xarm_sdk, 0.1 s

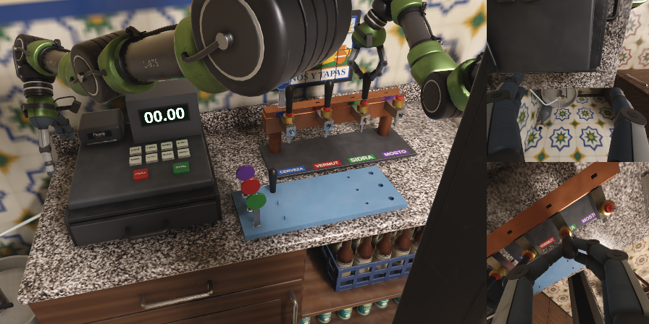R 683 -236 1191, -3 -10 -99, -42 -90 10, 14, tips 0 -16 144, 12 17 146, -12 15 146. L 580 627 1149, 0 0 -100, -99 12 0, 126, tips 0 75 145, 12 -74 147, -12 -74 147. Base. Camera -289 327 1687, 79 -15 -60, -21 -98 -4
right.set_servo_cartesian([682.7, -236.3, 1191.5, 174.2, -0.9, -25.1])
right.set_gripper_position(98)
right.move_thumb(0.0, -15.6, 144.2)
right.move_index(11.5, 16.8, 146.2)
right.move_middle(-11.5, 15.2, 145.7)
left.set_servo_cartesian([580.1, 627.4, 1149.3, 179.9, 0.0, -96.9])
left.set_gripper_position(850)
left.move_thumb(0.0, 75.2, 145.4)
left.move_index(11.5, -74.1, 146.5)
left.move_middle(-11.5, -74.1, 146.5)
base.move(0.0, 0.0, 0.0)

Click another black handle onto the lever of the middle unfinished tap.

right.set_servo_cartesian([682.8, -235.4, 1181.0, 174.2, -1.0, -25.0])
right.set_gripper_position(3)
right.move_thumb(0.0, 10.8, 130.7)
right.move_index(11.5, -7.8, 134.9)
right.move_middle(-11.5, -6.6, 135.8)
left.set_servo_cartesian([580.0, 627.6, 1149.3, 179.9, 0.0, -96.9])
